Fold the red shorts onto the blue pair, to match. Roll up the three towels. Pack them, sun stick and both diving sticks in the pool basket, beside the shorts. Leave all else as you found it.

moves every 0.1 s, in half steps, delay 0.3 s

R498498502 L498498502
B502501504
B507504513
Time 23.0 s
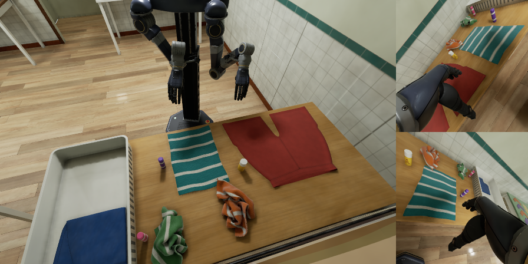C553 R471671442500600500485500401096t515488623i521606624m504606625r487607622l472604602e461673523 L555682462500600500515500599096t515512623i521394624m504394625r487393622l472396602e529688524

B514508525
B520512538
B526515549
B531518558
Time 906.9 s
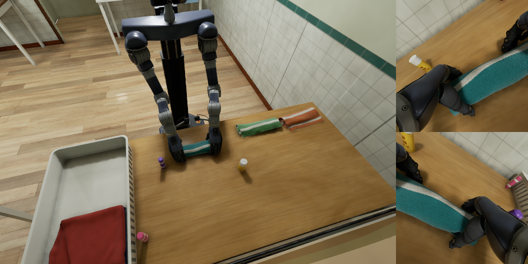C553 R472731384516598507525502403093t515493624i521600626m504601626r487601622l473598606e434709475 L513731395483598498475498597092t515507625i521399626m504399626r487399622l472399604e524708494

Rt500505500i500496500m500495500r500495500l500495502 Lt500496500i500504500m500504500r500504500l500504502
Rt500505500i500496500m500495500r500495500l499494501 Lt500497500i500503500m500505500r500504500l501504502
R498498502t500505500i500496500m500495500r500495500l499496500 Lt500496500i500504500r500504500l501504502
Rt500505500i500496500m500495500r500495500l499498500 Lm500505500r500504500l500504502
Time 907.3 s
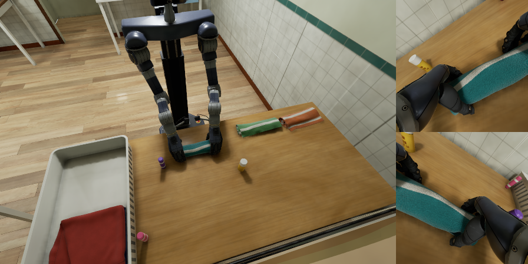C553 R472731384516598507525502403083t515499624i521596626m504597625r488596622l473590609e434709475 L513731395482598498475497597084t515502625i521404626m504403625r487403622l472403606e524708494

R500498502t500505500i500496500m500495500r500495500l499502499 Lt500497500i500503500m500505500r500504500l500504502
Rt500505500i500496500m500495500r500495500l499503498 Lt500497500i500503500m500505500r500504500l500505501
Rt500505500i500496500m500495500r500495500l499503498 Lt500497500i500503500m500505500r500505500l500505501
R498498502t500505500i500496500m500495500r500495500l499508498 Lt500497500i500503500m500505500r500505500l500503500
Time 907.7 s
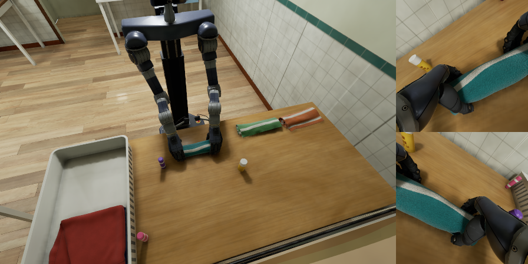C553 R472731384516598507525503403071t515505624i521591626m504591625r488590622l473583611e434708475 L513731395482598498475497597075t515498625i521408626m504409625r487408622l472408608e524708494

Rt500505500i500496500m500495500r500495500 L498496502t500497500i500503500m500505500r500505500l499499499
Rt500505500i500496500m500495500r500495500 Lt500497500i500503500m500505500r500505500
Rt500504500i500496500m500495500r500495500 Lt499496500i500503500m500505500r500505500l499497498
Rt500504500i500496500m500495500r500495500 Li500503500m500505500r500505500l499497498
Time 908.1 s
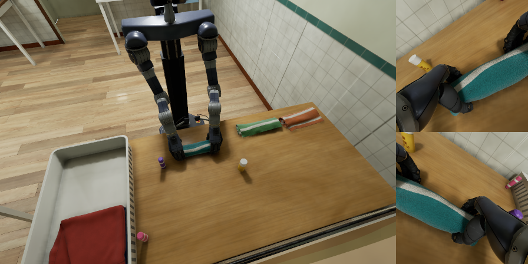C553 R472730384516598507525502403059t515511624i521586626m504584625r488583622l473588610e434708475 L513730395482598498475497597066t515495625i521412626m504415626r487415622l474417611e524708494

Rt500504500i500495500m500495500r500495500 Lt500496500i500504500m500505500r500505500l499495498
R500496500t500504500i500495500m500495500r500495500 Lt500496500m500505500r500505500l499492498
Rt500503500i500495500m500495500r500495500 Lt500496500i500504500m500505500r500505500
R498498502t500503500i500494500m500495500r500495500 Lt500496500i500504500m500506500r500505500
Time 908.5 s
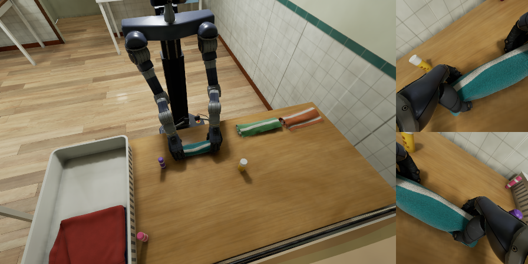C553 R472730384516598507525503403049t515516624i521580626m504578625r488577622l472590609e434709475 L513730395482598498475497597058t515491625i521416626m504421626r487421622l473417611e524708494

Rt500503500i500494500m500495500r500495500 Lt500496500i500504500m500506500r500506500
Rt500504500i500494500m500495500r500495500 Lt500495500i500505500m500506500r500506500
Rt500504500i500494500m500494500r500495500 L500498502i500505500m500506500r500506500
Rt500504500i500493500m500494500r500495500 Lt500495500i500506500m500506500r500506500
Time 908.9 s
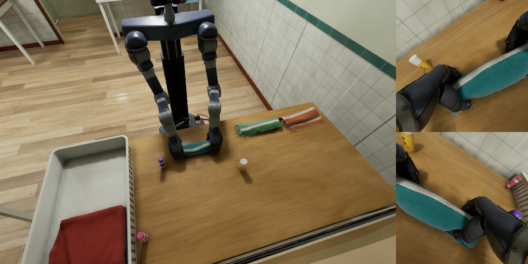C553 R472730384516598507525502403039t515519624i521574626m504572626r488571622l472590609e434708475 L513730395482598498475497597048t515487625i521420626m504427626r487427622l472410609e524708494

Rt500504500i500493500m500494500r500495500 Lt500495500i500506500m500506500r500506500
Rt500505500i500493500m500494500r500494500 Lt500495500i500506500m500506500r500506500
Rt500505499i500492499m500494499r500494500 Lt500495499i500506499m500506499r500506500
Rt500506499i500492499m500494499r500494500 Lt500494499i500507499m499507499r500506500
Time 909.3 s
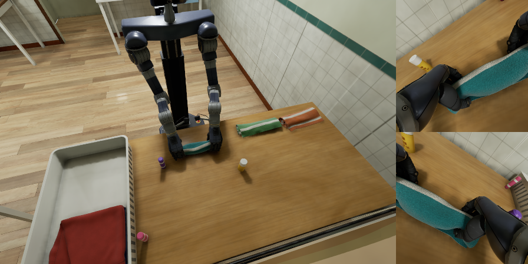C553 R472730384516598507525502403030t515521625i521567626m504566626r488565622l472590609e435708475 L513730395482598498475497597036t515482625i521428626m504434626r487435622l472410609e524708494

Rt500505500i500493500m500494500r500494500 Li500506500m499506500r500506500
R498498500i500494500m500495500r500494500 L498498500t500496500m500505500r500506499
Rt500505500i500493499m500495500r500494499 Lt500496500i500504500m500506499r500506499
Rt500507500i500491499m500494500r500494499 L500498502t499495500i500506500m500507499r500506500
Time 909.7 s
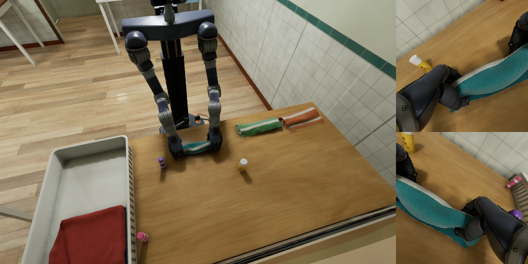C553 R472730384516598507525502403019t515525624i521559626m504559625r488558622l472590609e435708475 L513730395482598498475497597024t515478624i521435625m504441626r487442622l472410609e524708494

Rt500503499m500494499r500494500 Lt499494500i500506500r500505500
Ri500497499m500493499r500495500 Lt500498500i500506500m501507499r500506500
Rm500493499r500496500 Li500507500m501508499
Rt500507499i499495499m500499499 Li500507499
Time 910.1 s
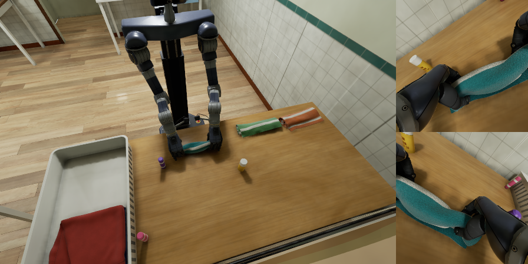C553 R472730384516598507525502403016t515524626i522555627m504554626r488551622l472590609e435708474 L513730395482598498475497597020t515478625i521440626m503445626r487448622l472410609e524708494

Rt501519496i499489496m500497497 Li500508499
Rt502531491i498484493m500495496l501499500 Lt499495499i500508498m500502498
Rt504537487i498480491m500492495 Li500508498m500502498
Rl500498500 Lt500481496i499507497m500507497
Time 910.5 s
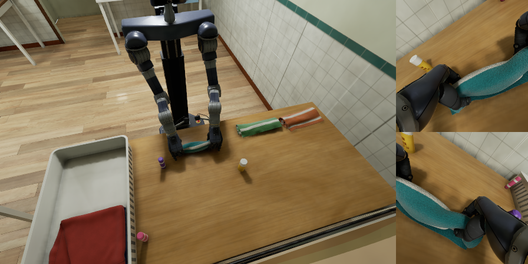C553 R472730384516598507525503403014t515523625i521552626m504551626r487548622l472590609e435708474 L513730395482598498475497597019t516481625i521446626m504449627r487452622l472410609e524708494

Rm501492496l500498501 Lt502469492i499512495m501510496l501501500
Ri499480491l500498501 Lt503461487i498516492m501512494
R500500502m502491496 Ll500501500
Rt504534487l500501500 Li497516492m502511494l500502501
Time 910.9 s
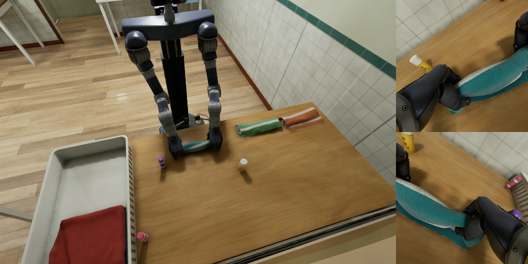C553 R472730384516598507525503403009t514527624i520551626m503551625r487548622l472588609e435708474 L513730395482598498475497597012t517477625i521450625m504450627r487452622l472410609e524708494

Lt500467488
Li497517492
Li497518492l500499500
R500494502500498500500 L498494502t501467488
